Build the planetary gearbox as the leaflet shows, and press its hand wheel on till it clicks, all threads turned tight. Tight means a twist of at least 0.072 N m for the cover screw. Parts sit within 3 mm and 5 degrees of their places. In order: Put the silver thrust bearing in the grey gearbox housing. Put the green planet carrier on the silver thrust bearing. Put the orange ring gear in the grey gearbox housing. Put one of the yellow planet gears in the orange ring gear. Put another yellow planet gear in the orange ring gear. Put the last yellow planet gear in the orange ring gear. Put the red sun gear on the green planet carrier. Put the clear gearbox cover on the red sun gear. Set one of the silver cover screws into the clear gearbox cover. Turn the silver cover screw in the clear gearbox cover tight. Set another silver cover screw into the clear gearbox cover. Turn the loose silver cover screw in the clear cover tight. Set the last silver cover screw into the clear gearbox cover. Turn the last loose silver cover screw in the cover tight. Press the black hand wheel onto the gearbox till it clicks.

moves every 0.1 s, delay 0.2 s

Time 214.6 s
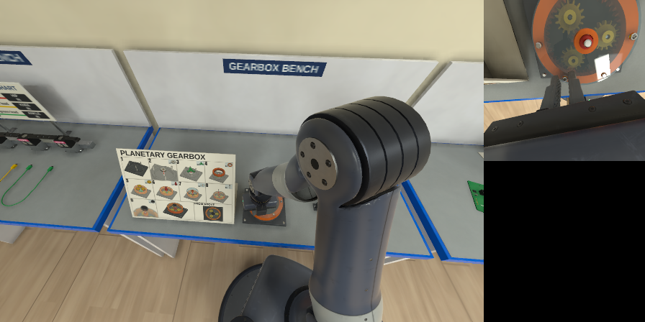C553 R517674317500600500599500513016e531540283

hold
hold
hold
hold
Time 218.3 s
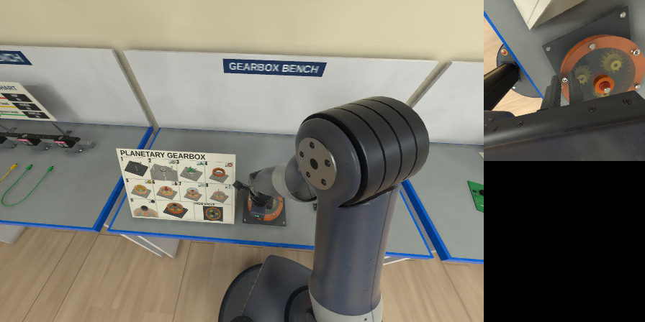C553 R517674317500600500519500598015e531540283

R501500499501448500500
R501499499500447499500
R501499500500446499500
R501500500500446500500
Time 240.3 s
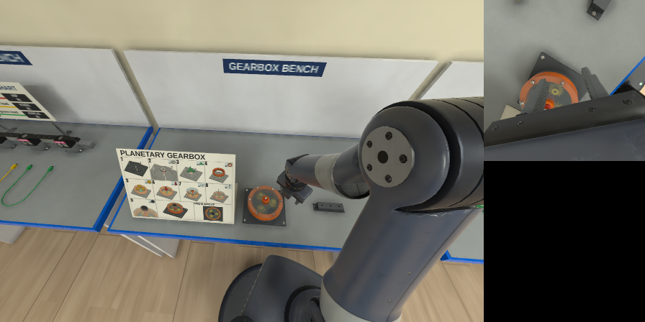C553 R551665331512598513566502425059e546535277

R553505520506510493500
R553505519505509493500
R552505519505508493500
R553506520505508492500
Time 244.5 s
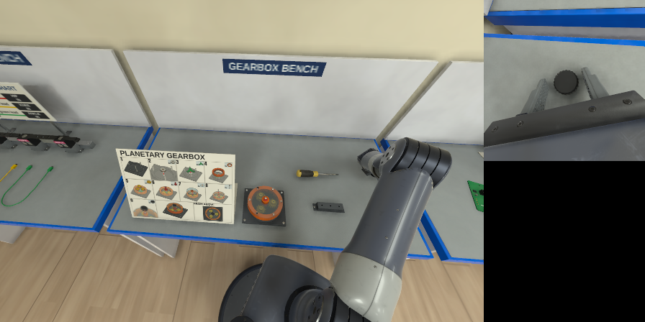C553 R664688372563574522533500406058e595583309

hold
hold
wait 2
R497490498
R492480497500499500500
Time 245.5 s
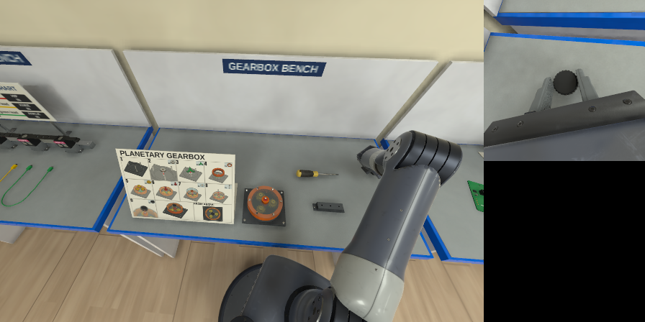C553 R654678372563574525536500407041e589574308

R450491484500495500500
R449492483500495500500
R449493483500494500500
R447493483499493500500
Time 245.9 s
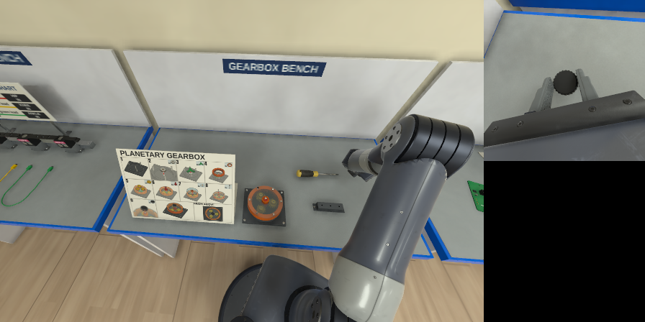C553 R636675364561574529542500409041e581563304

R448493484499493501500
R449493484500493501500
R449493483500493500500
R448493483500492500500
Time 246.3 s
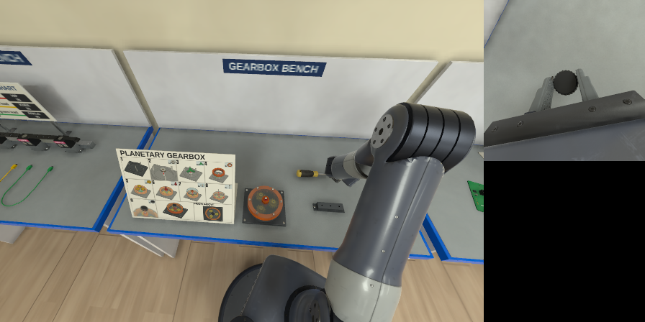C553 R613672357558574534551500414041e569554301

R448493484500491500500
R448493484500490500500
R448493484500489501500
R447493484500489501500
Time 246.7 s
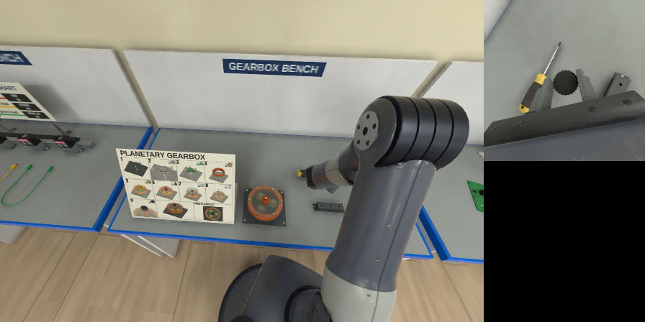C553 R590669350553574541561500421041e557547296

R449493485500489500500
R447492484500487500500
R447492484500486500500
R447493484500486501500
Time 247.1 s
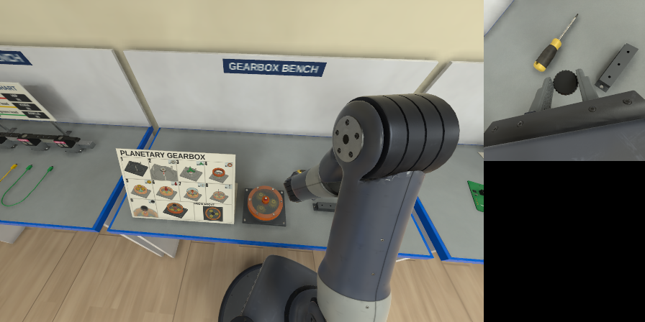C553 R568666344546574550574500433041e545542290

R447494485499486501500
R447494485500485500500
R449495485500485500500
R454498486500486501500
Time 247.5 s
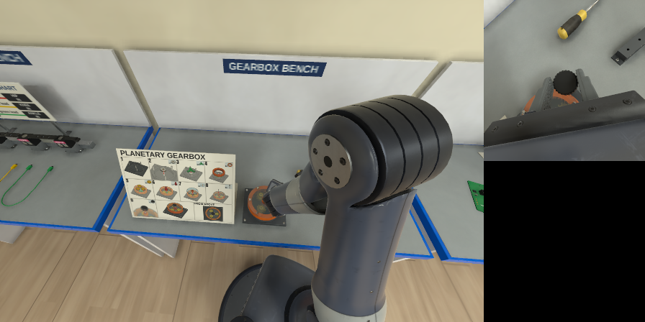C553 R544663337534574558587500450041e534539282

R467504490500490501500
R482508495500494500500
R492506499
hold
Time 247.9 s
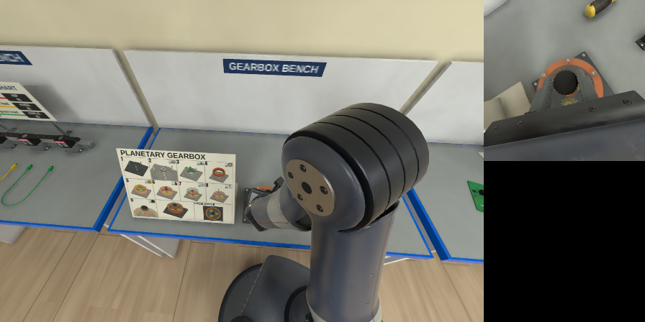C553 R527663333523574563594500466041e526538277

hold
R501499499
hold
R501502499
R502504499
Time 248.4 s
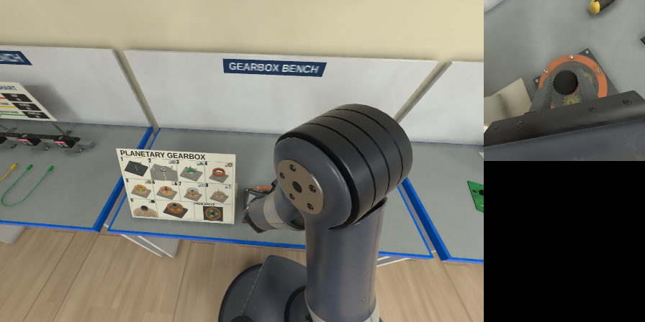C553 R526664332523574564594500467041e524539277

R502505500
R501505500
R501505500
R501507499
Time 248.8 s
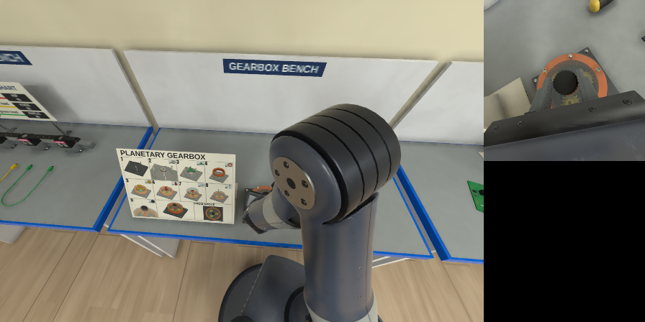C553 R526666332523574564594500467041e523540279

R501499500
hold
hold
hold
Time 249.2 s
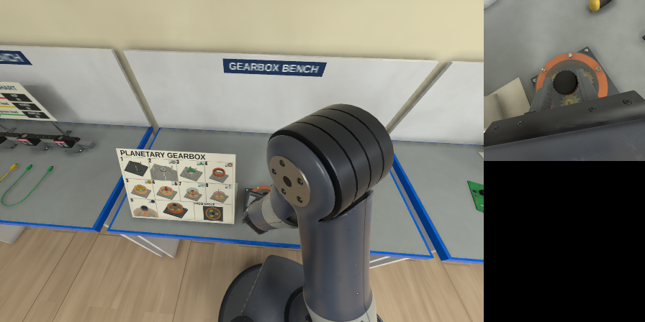C553 R526666332523574564594500467041e523541280

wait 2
R501501499
R501502499
R501504499
R500506499
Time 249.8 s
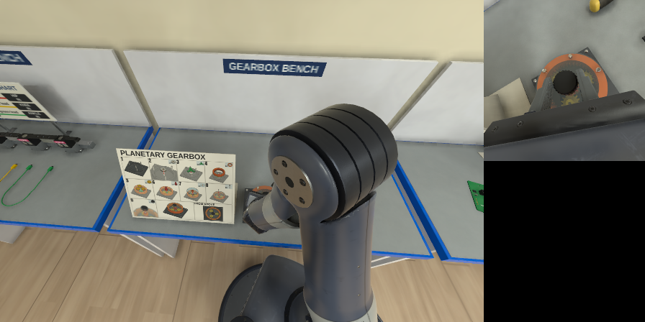C553 R526666332523574564594500467041e523540280

R501500500
R501499500
hold
hold
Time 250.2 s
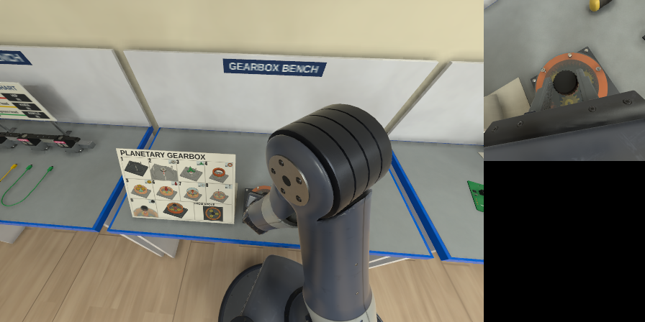C553 R527667332523574564594500467041e523541280

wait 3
R500500499
R500502499
hold
R501503499
R501502500
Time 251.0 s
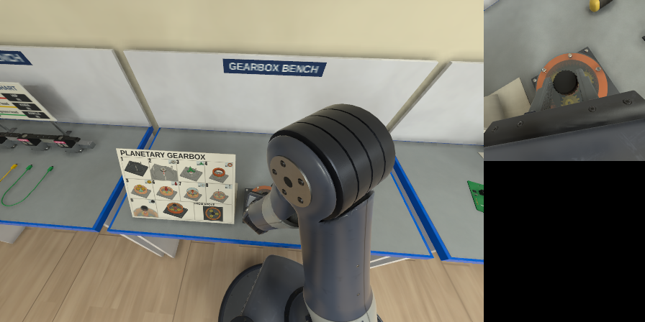C553 R526667332523574564594499467041e523541280

hold
R501500499
R501501499
R501502500
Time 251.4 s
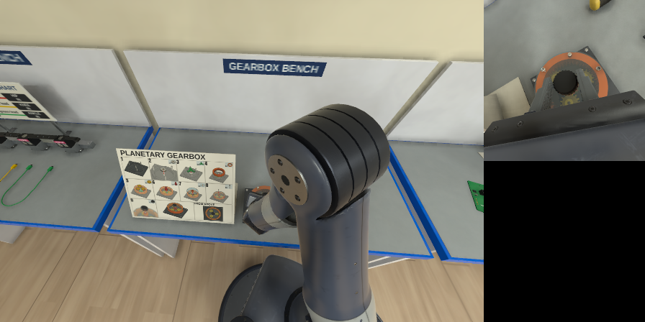C553 R526667332523574564594500467041e523541281

R500502500
R500503499
hold
R501502500499500501500
